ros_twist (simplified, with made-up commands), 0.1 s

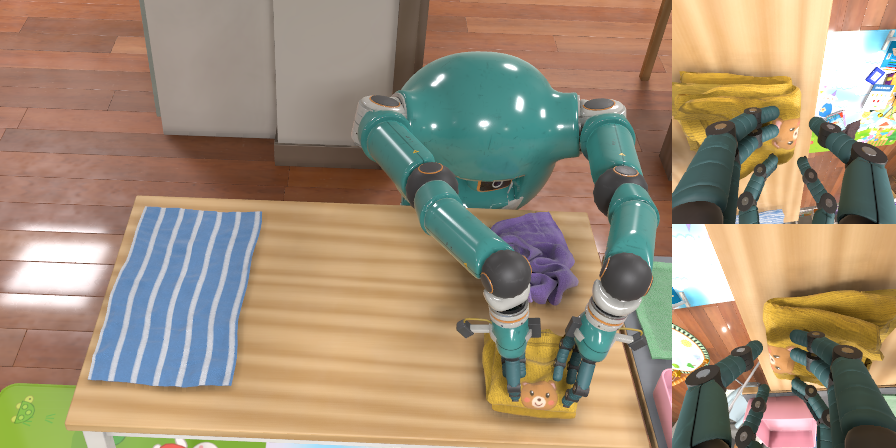R 715 -31 859, 6 20 -98, -99 13 -3, 30, tips 0 -33 146, 12 14 147, -12 14 147. L 723 53 860, 8 -19 -98, 99 -12 11, 33, tips 0 37 146, 12 -13 146, -12 -13 146. Base. Camera 1569 -350 1993, -73 2 -68, 0 100 2

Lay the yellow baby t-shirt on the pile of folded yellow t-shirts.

right_twist: {linear: {x: 0.000, y: 0.000, z: 0.000}, angular: {x: 0.00, y: 0.00, z: 0.00}}
right_gripper: {position: 0.035}
right_thumb: {thumb_x: 0.000, thumb_y: 0.000, thumb_z: 0.000}
right_index: {index_x: 0.000, index_y: 0.000, index_z: 0.000}
right_middle: {middle_x: 0.000, middle_y: 0.000, middle_z: 0.000}
left_twist: {linear: {x: 0.000, y: 0.000, z: 0.000}, angular: {x: 0.00, y: 0.00, z: 0.00}}
left_gripper: {position: 0.033}
left_thumb: {thumb_x: 0.000, thumb_y: 0.000, thumb_z: 0.000}
left_index: {index_x: 0.000, index_y: 0.000, index_z: 0.000}
left_middle: {middle_x: 0.000, middle_y: 0.000, middle_z: 0.000}
cmd_vel: {linear: {x: 0.000, y: 0.000}, angular: {z: 0.00}}
